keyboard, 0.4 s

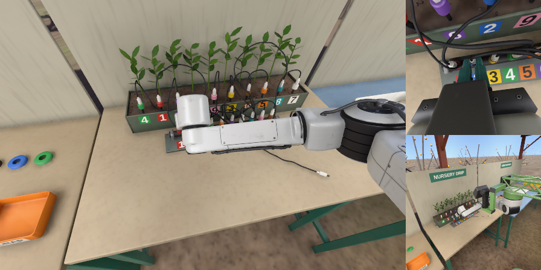R -47 456 433, -11 81 58, 98 0 20, 11. Base. Head -12 50. Camera 537, 0 77 64, 100 0 0

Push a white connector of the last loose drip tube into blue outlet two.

> f21 s1 k2 x11
